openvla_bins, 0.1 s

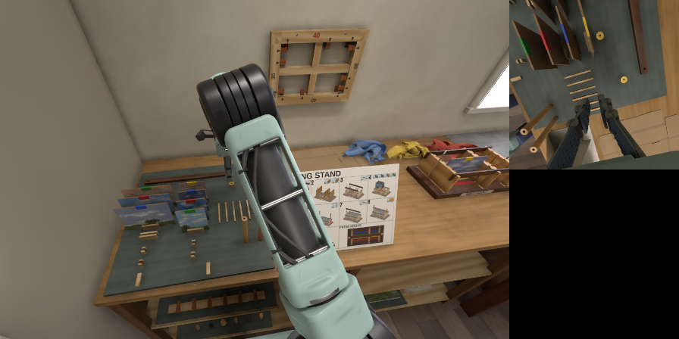R -95 19 821, 1 74 67, -15 -66 73, 20. Base. Camera 746, 0 -75 -67

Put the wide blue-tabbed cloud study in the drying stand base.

109 132 124 128 127 128 37 128 128 128
